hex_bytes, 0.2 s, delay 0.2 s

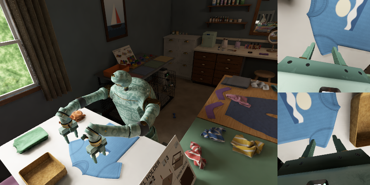R -501 797 824, 0 100 0, -59 0 -81, 57. L -278 796 662, 0 100 0, 60 0 80, 57. Base. Camera 920, -3 49 87, 100 6 0

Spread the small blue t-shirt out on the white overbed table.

80B8C39578118027E582580E7409508008008007DA800800800
